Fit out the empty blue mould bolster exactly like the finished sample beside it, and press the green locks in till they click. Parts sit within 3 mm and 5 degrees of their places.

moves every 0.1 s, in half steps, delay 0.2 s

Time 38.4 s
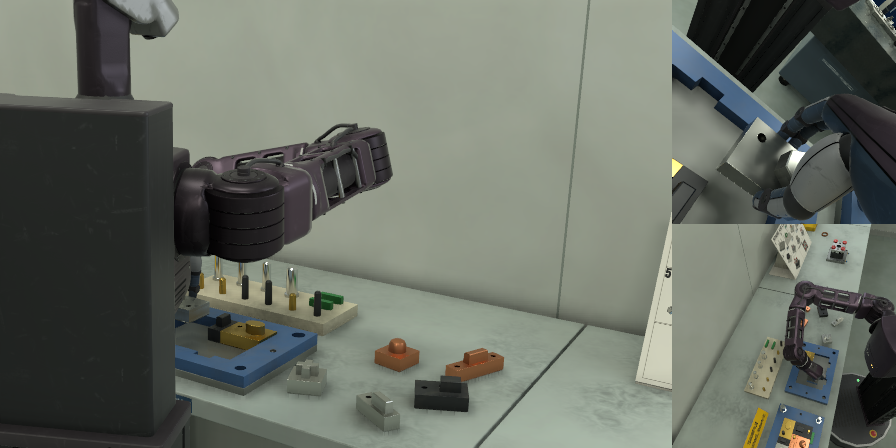C514 R442617582500600500449500414044t512511605i520568606m505568605r491535547l482535543e510556577

Rt504530492r500501500
R499496498
hold
hold
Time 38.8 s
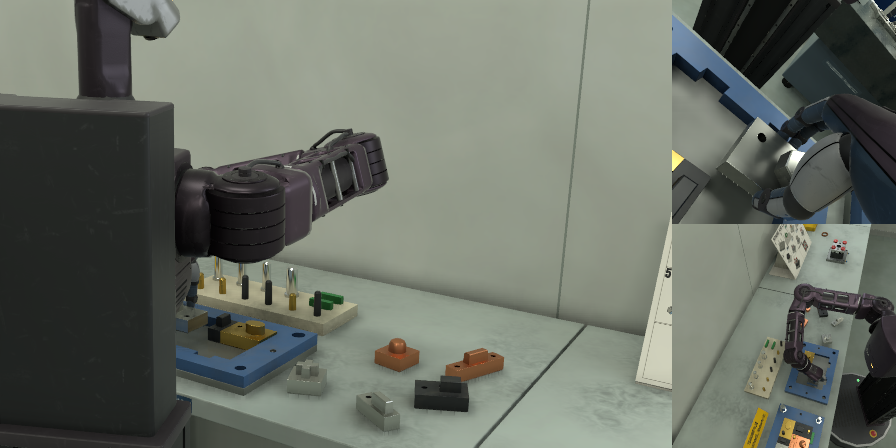C514 R442620582500600500450500413044t513511605i520568606m505567605r491536547l482535543e509558578

R497498500
R496500498500498500500
R495502497
R497502497
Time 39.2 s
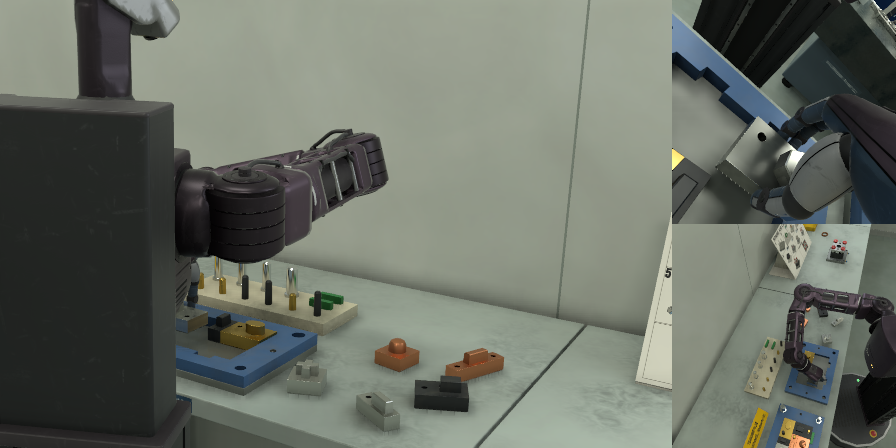C514 R442620582500600500450500413044t514511605i520568606m505567605r491536547l482535543e509558579

R499502498
R499502498t501530492
R497502497
R497502497
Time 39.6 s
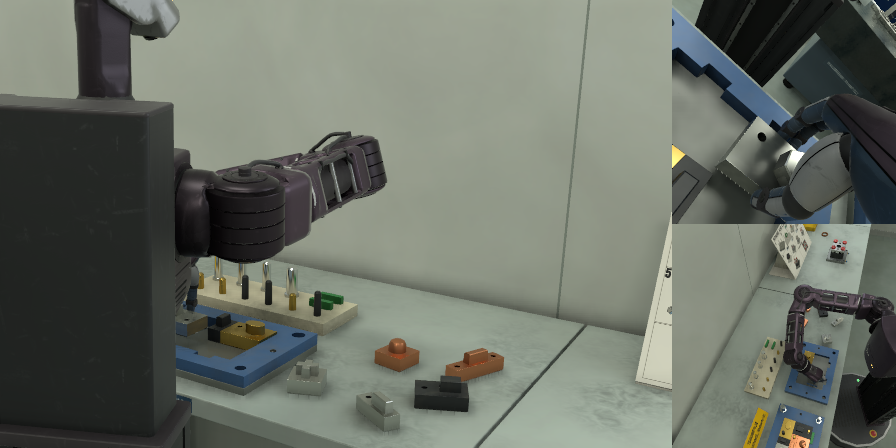C514 R442622582500600499451499413044t514511605i520568606m505567605r491536547l482535543e508559579

R497502497
R499502498
R499502498
R499502498
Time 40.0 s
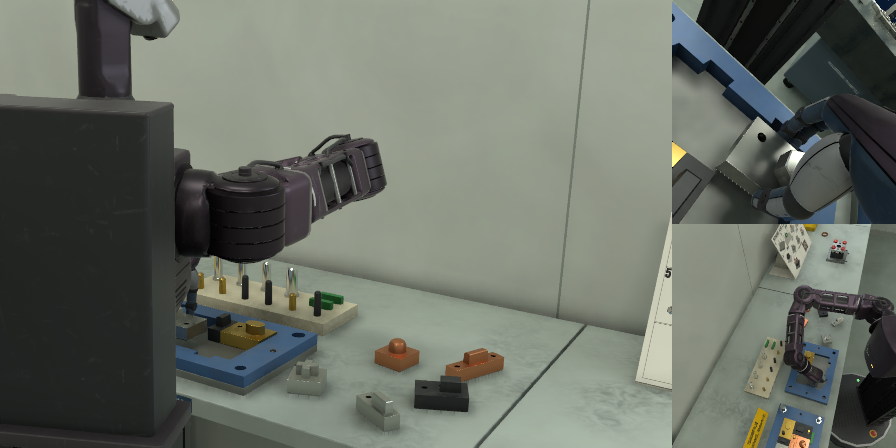C514 R442623582500600499451499413044t513511605i520568606m505567605r491536547l482535543e508560579

R496502498
R494504500
R493504501
R493506501
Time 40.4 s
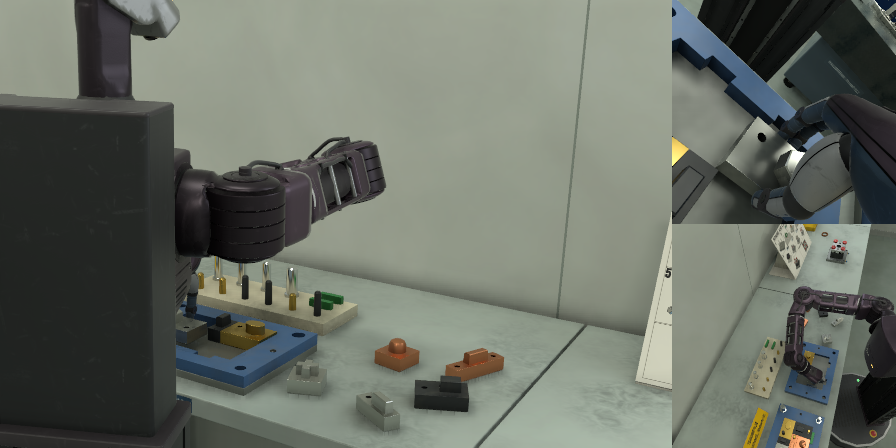C514 R441625582500600499451499413044t513511605i520568606m505567605r491536547l482535543e508561579

R493506501
R496506501500500500500
R497504500
R497500500500500500500
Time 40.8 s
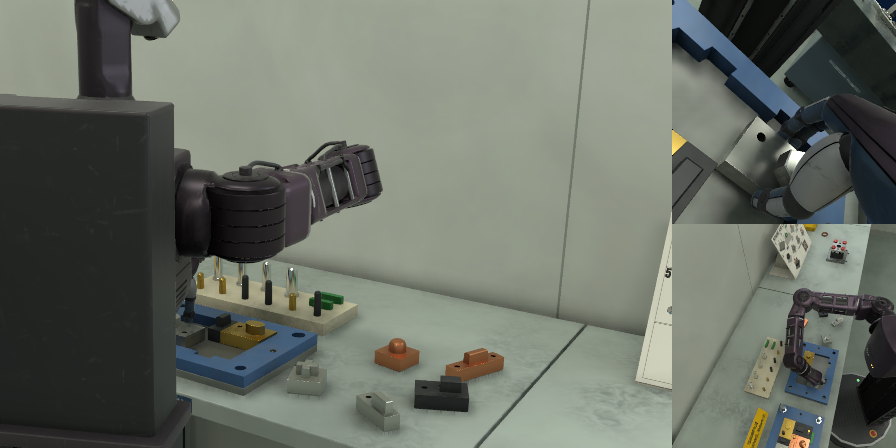C514 R441627582500600499451499413044t514511605i520568606m506567605r491536547l482535543e507563580

hold
hold
R497496500
hold
hold
hold
R499496498
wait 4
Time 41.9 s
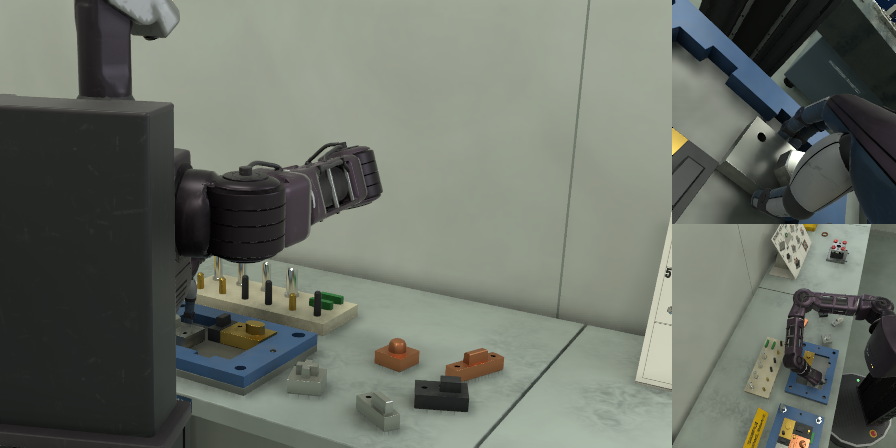C514 R441627582500600499451499413044t513511605i520568606m505567605r491536547l482535543e507563580

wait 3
R497496500498500501500t500524495i499487498m500488497
R496502501494500502500t500509499i499495499m500495499
R496500501487500506500t500499500i500501500m500501500
R497496500482500510500t500497500i500503500m500503500
R497494500479500513500t500496500i500505500m500505500e502512499
R497496497479500513500t499493500i500507500m500508500r500500502l500500502e494506502
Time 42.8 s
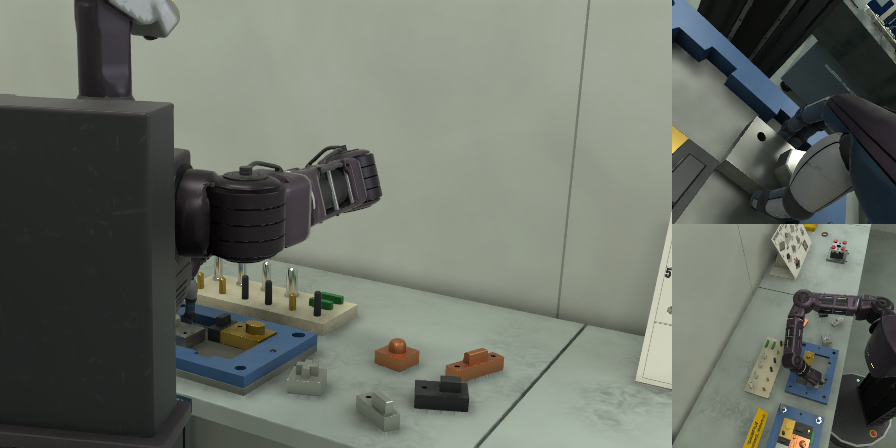C514 R441627582497600495451494413046t514509605i520568605m506568605r491536547l482535543e506565580

R493496492485500508500i500503500m499503500r500498505l500498504
R491498487t499498500r500499503l500499503
R488500484t499502500m500499500r500499505l501498504
R488500484r500499504
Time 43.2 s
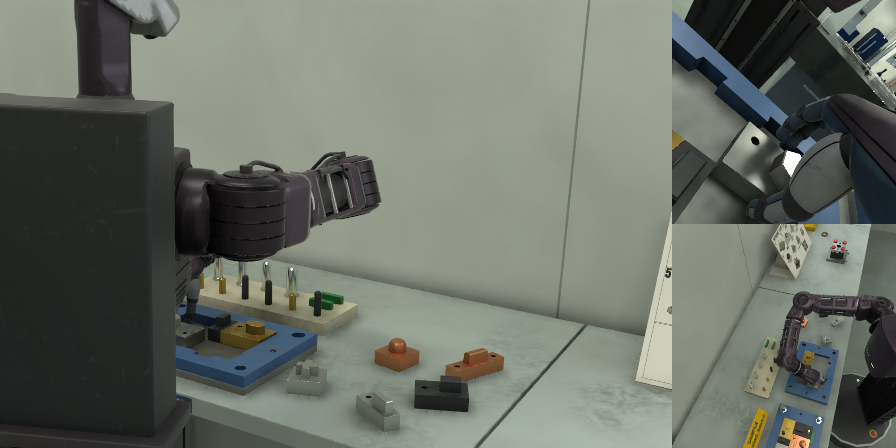C514 R440626582489598481452478415060t513503605i520575606m506575605r492536549l481535545e506567580

R487500482t500506500
R487500482t499507500l500500501
R490500485t499508500r500500501l500500501
R494498490t499508500
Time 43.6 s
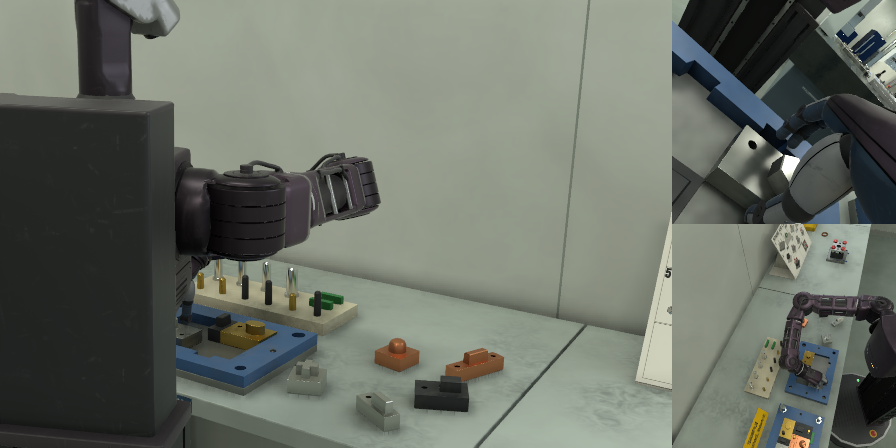C514 R438626579489598481452478415062t513500604i520574605m506574605r492534555l482533549e506567580

R496498495t499508500
R498498501
hold
hold
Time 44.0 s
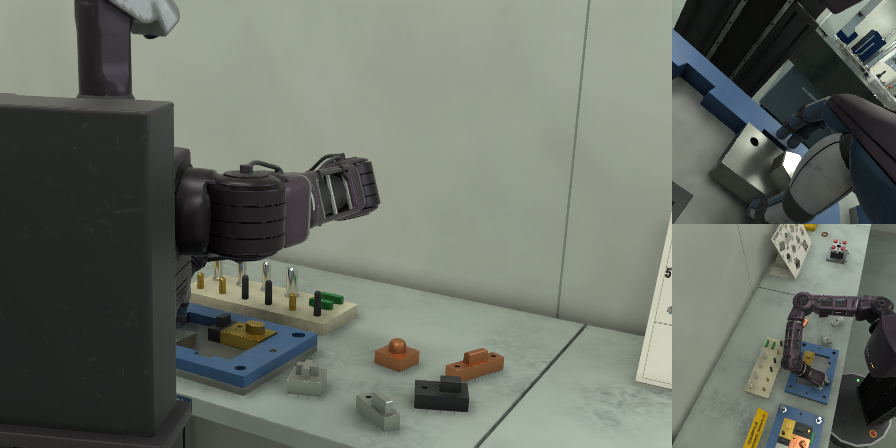C514 R437626577489598481452478415057t512505604i520574605m506574605r492534555l482533550e506568580

hold
R497486497507500496500e503478500
R496474495515500492500t500502501e500458503
R496472495519500489500
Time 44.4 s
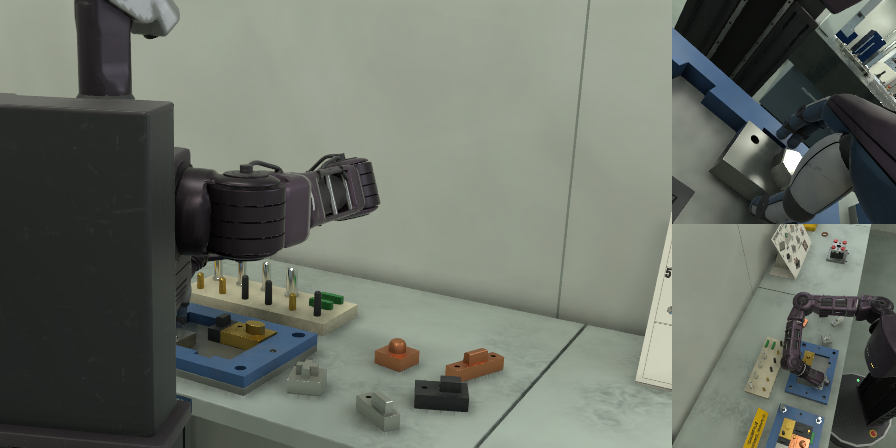C514 R437626577489598481452478415055t512507604i520574605m506574605r492534555l482533550e506568580

R498476494522500486500
R496482495519500489500t500498500
R497488497515500492500t500497500
R499494498
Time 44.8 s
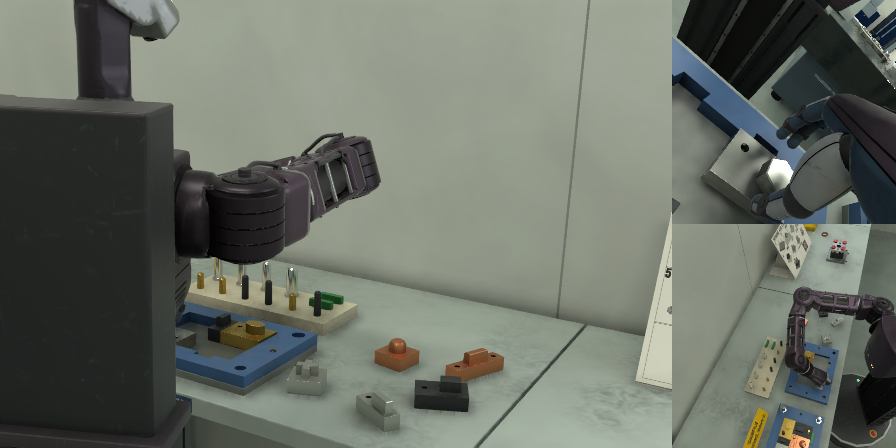C514 R437621577497600493451493413053t512508605i520574605m506574605r492534555l482533550e506559580

hold
hold
hold
hold
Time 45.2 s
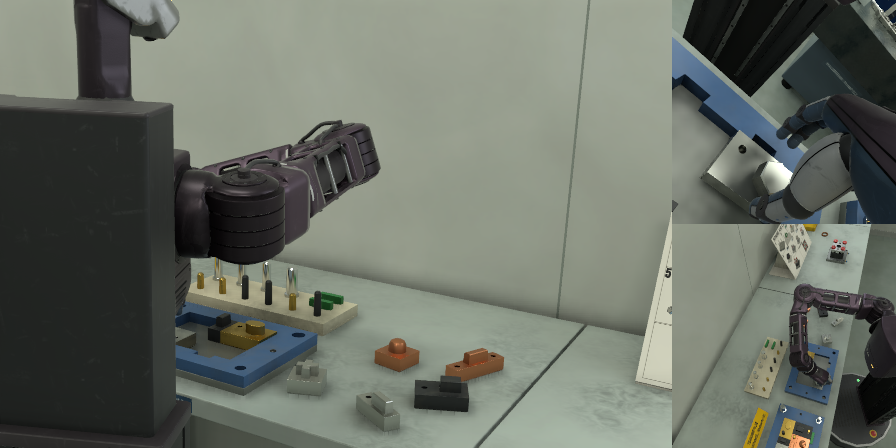C514 R437619577500600500451500413056t512506605i520574605m506574605r492534555l482533550e505555580

hold
R497500497
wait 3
R497498500
R497490500e496484501
R499476498e498472501
R497464497e500464500
R497456497e500460500
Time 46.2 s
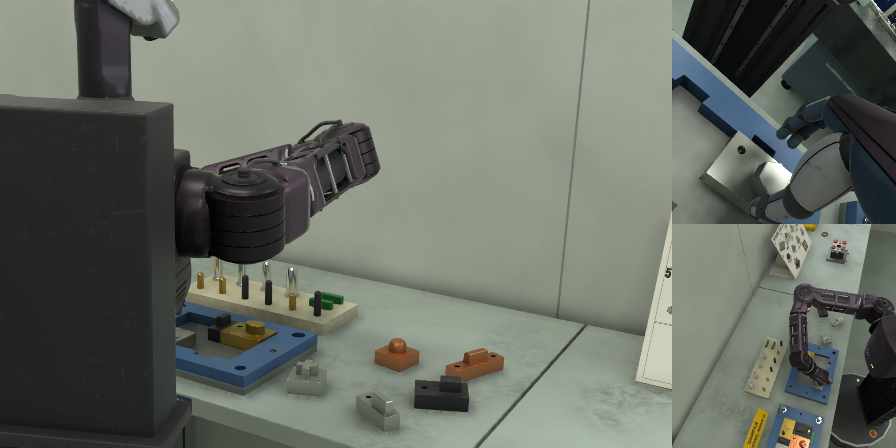C514 R437619577500600500451500413056t512506605i520574605m506574605r492534555l482533550e505554580

R499448498e502454499
R499446498e502452499
R499452498e500456500
R497458500e498458501
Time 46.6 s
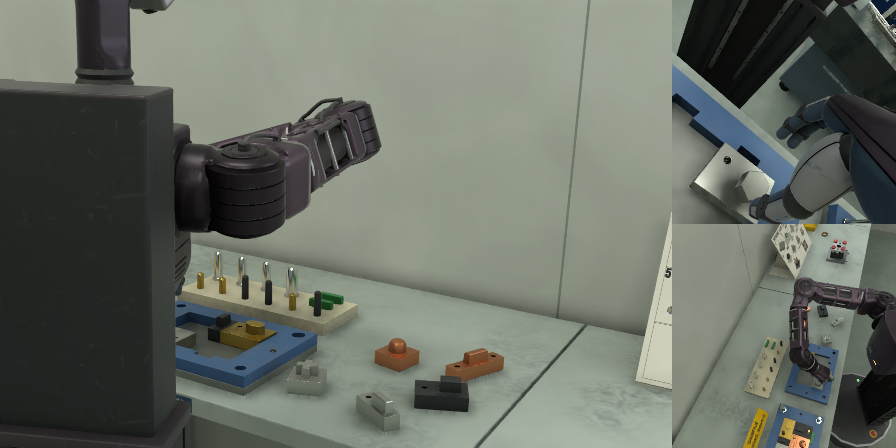C514 R437609577500600500451500413056t512506605i520574605m506574605r492534555l482533550e505545580

R497456500e498454501
R496454498e498454501
R497450497e500452500
R499454498e500454500
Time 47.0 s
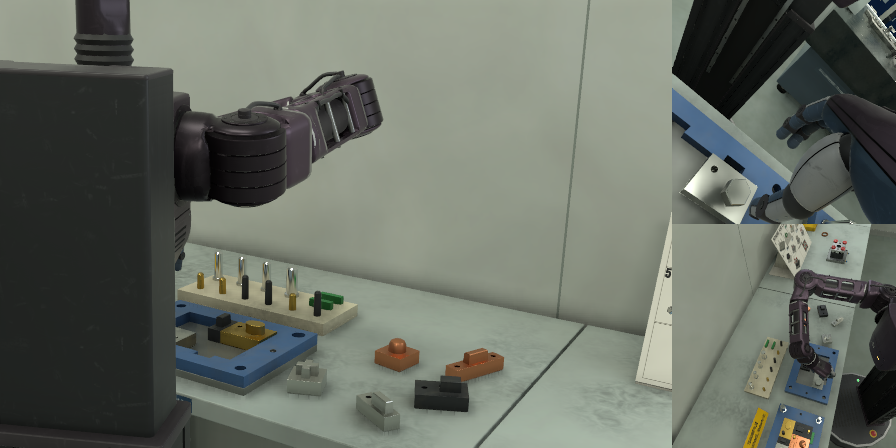C514 R437600577500600500451500413056t512506605i520574605m506574605r492534555l482533550e505536580

R499454498e500454500
R497454500e500454500
R497454500e500454500
R499456498e500456500
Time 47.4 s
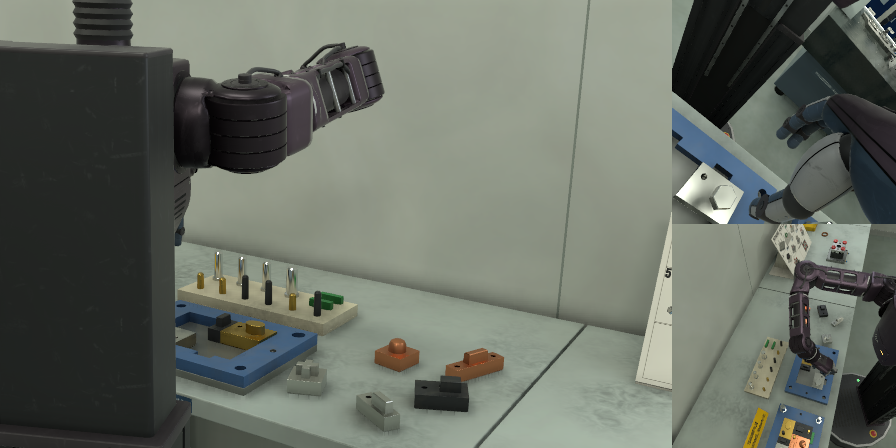C514 R437590577500600500451500413056t512506605i520574605m506574605r492534555l482533550e505526580

R497456497e500456500
R497458497e498458501
R496468498e497462503
R497480500e498474501
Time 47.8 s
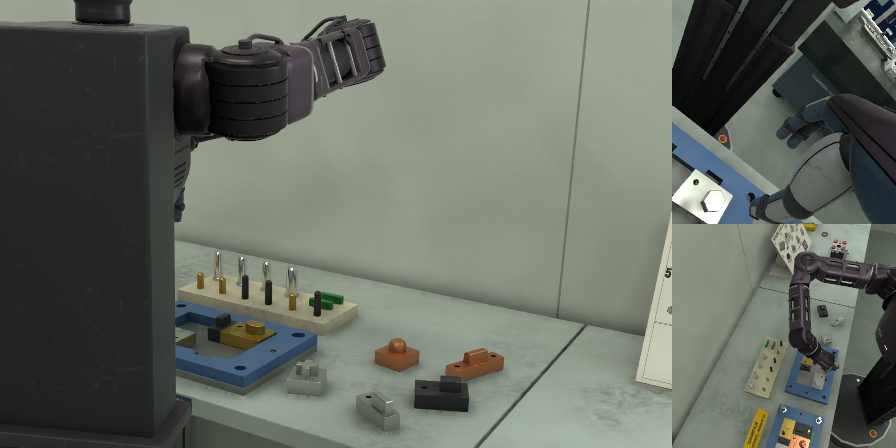C514 R437580577500600500451500413056t512506605i520574605m506574605r492534555l482533550e505516580

hold
R499498498
hold
hold
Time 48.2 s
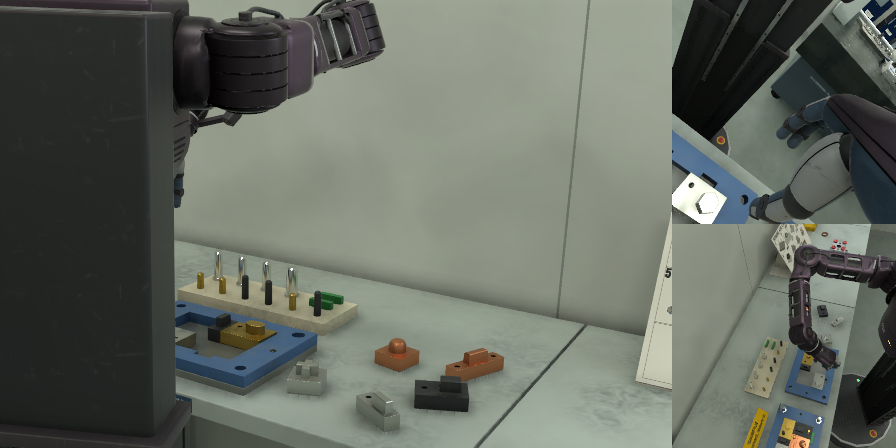C514 R437576577500600500451500413056t512506605i520574605m506574605r492534555l482533550e505511580

R500496497t500498500m500499500
R512492492500504500500t500507500i500496500m500495500
R526492488500510500500
R551502479502516499500t500507499i500496500m500495500
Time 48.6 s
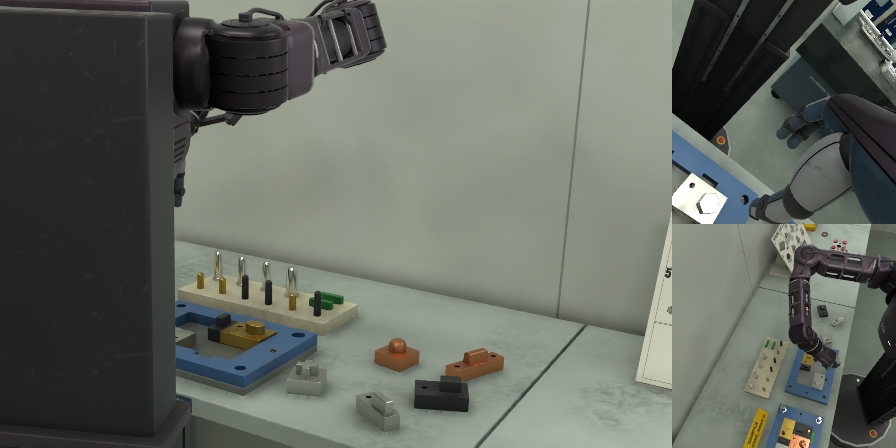C514 R438575577500600500451500413056t512505605i520574605m506573605r492534555l482533550e505511580

R574516472502522499500t500501499i500495500m500495500e580500451
R593530466500528500500i500499500m500499500e594506434
R602540461500532500500t501510499i499495500m500495499r500500499l500500499e603512415
R608544459500534500500t501500500i500499500m500499500r500499500l501500500e600522399
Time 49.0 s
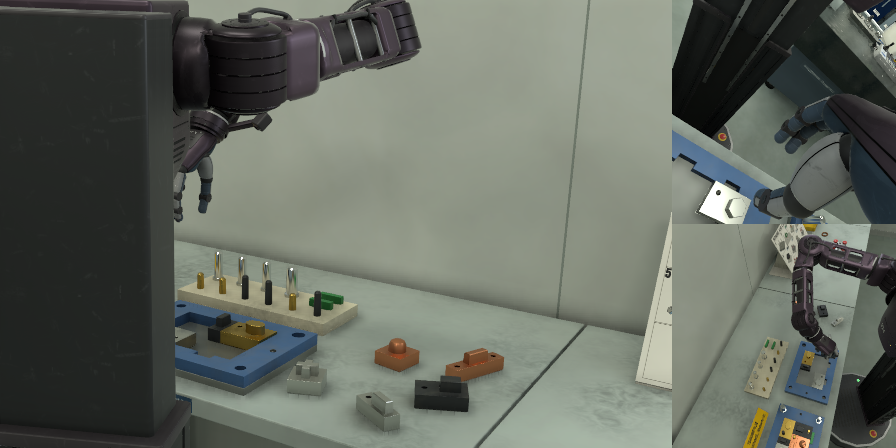C514 R450577572500600501440500420043t512512604i520568606m506567605r492534555l482533550e517510573

R608544459500534500500t501509499i499494499m500494499r500500499l500500499e594524386
R608546459499534498500t500496500i500500499m500501500r500500501l500500501e583534374
R608546459499534498500i500501500
R610546459499534498500
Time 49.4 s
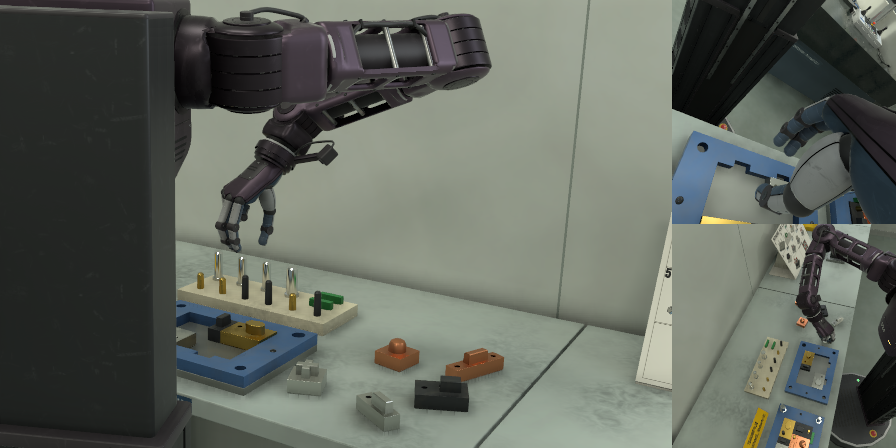C514 R474586564499600501422500438033t513518604i520564605m505563605r492534555l482533549e539514552

R612546461500534497500
R609546460500534497500
R609546460499534498500
R610546462500534500500
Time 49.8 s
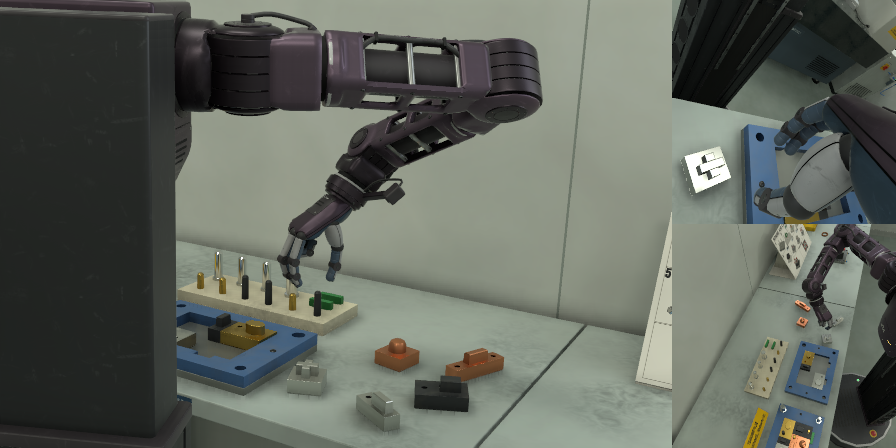C514 R498597556500600501408500460040t513513604i520566605m506565605r492534556l482533550e550521524

R612546461500536500500
R610546462499534498500
R606546463500532497500
R594544468500530497500
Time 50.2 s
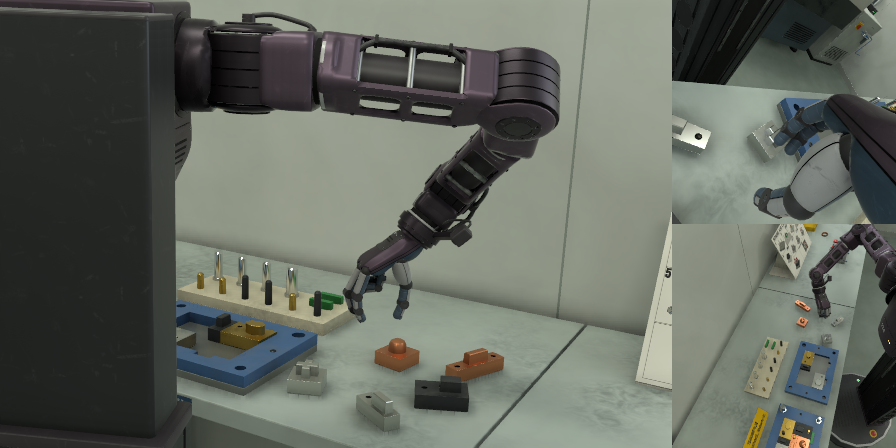C514 R522607547499600500401499485040t513513604i520566605m506565605r492534556l482533550e551522504

R581542474500526497500
R556536482499518498500
R533530489499510498500
R516520494500506497500
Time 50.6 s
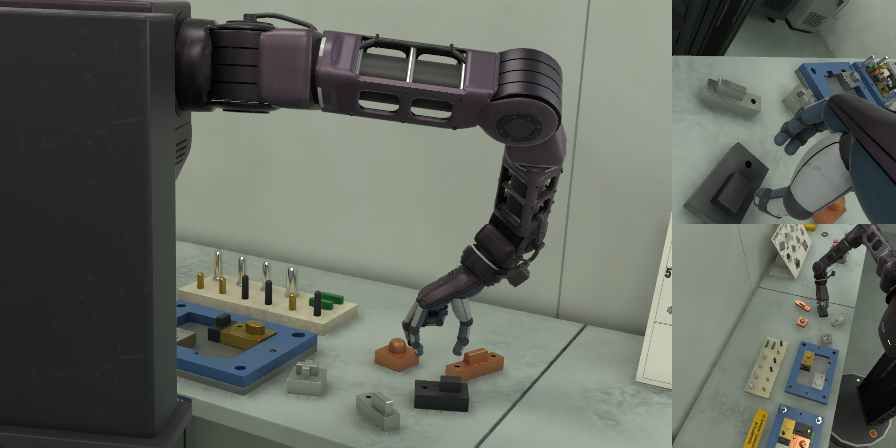C514 R541616540500600501400500505040t513513604i520566605m506565605r492534556l482533550e551523500

R507512499
R500506500500500500500
hold
hold
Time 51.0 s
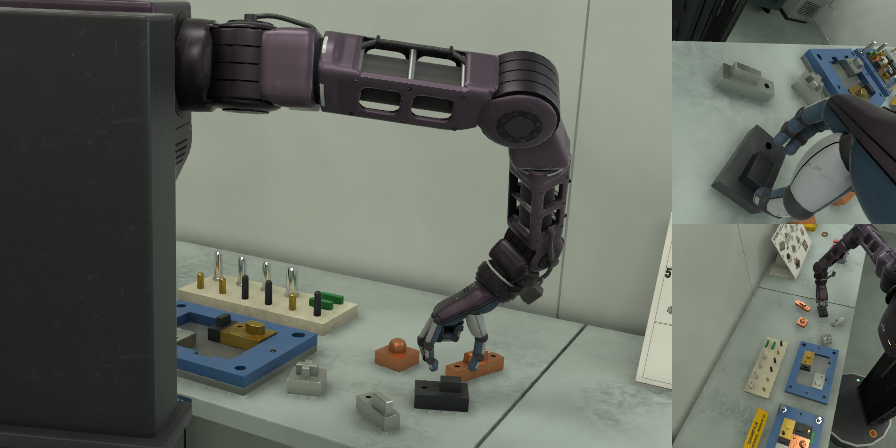C514 R545620539500600501400500509040t513513604i520566605m506565605r492534556l482533550e551524503

hold
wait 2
R497496503
hold
hold
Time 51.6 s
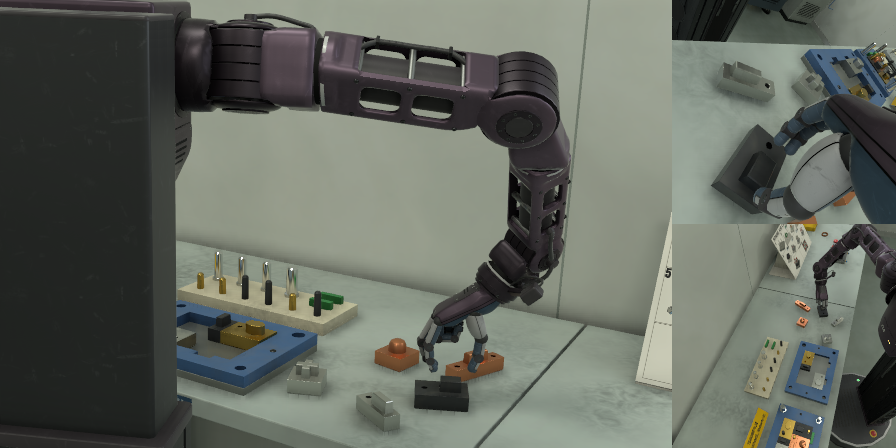C514 R545620539500600500400500509040t513513604i520566605m506565605r492534556l482533550e551524504

hold
R497514497
R498528494500502500500
R497528497
R499520498
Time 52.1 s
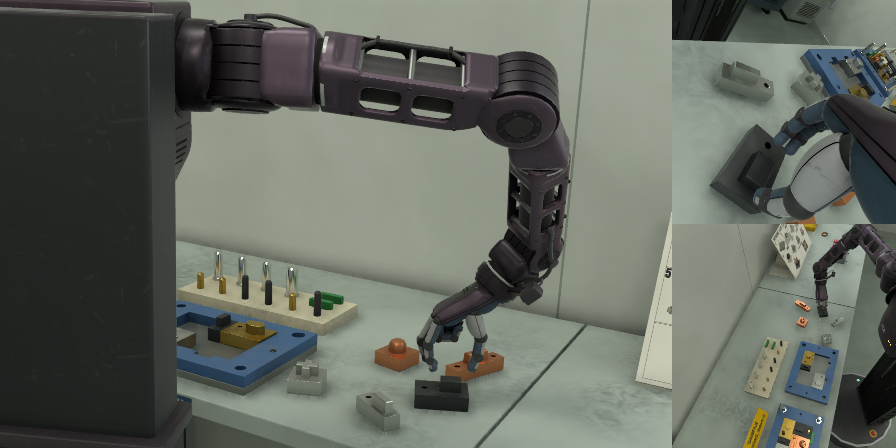C514 R544621539500600500400500509040t513513604i520566605m506565605r492534556l482533550e551524505

R497510500
hold
R497500500
hold
